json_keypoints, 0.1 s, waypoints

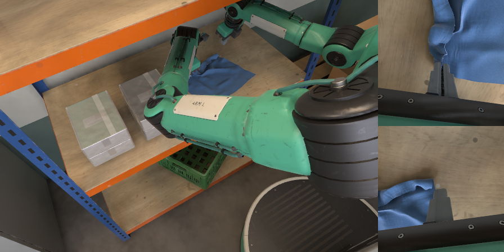R 789 -71 683, 36 3 -93, 23 -97 6, 0. L 741 139 649, 23 -3 -97, -97 -8 -23, 1. Camera 5 480 1412, 54 -23 -81, -49 -87 -7
{"right": {"points": [746.0, -74.5, 794.9, 786.9, -61.2, 682.4, 791.5, -80.7, 683.6]}, "left": {"points": [712.9, 143.4, 765.8, 730.2, 138.4, 646.7, 751.0, 140.2, 651.5]}}

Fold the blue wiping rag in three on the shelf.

{"right": {"points": [745.9, -73.8, 795.0, 786.7, -61.4, 682.4, 791.2, -80.8, 683.7]}, "left": {"points": [725.8, 164.3, 781.4, 741.5, 156.4, 662.3, 761.0, 157.8, 666.5]}}
